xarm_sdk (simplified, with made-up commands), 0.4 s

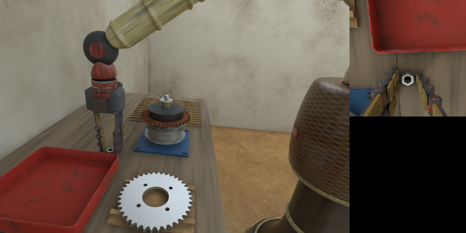R 773 306 25, -1 0 -100, 98 19 -1, 33. Camera 465 744 356, 23 -89 -40, -96 -28 6
arm.set_servo_cartesian([773.0, 306.0, 24.5, -179.5, -0.3, 100.7])
arm.set_gripper_position(210)

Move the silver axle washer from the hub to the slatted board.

arm.set_servo_cartesian([772.5, 305.8, 41.1, -179.5, -0.3, 100.8])
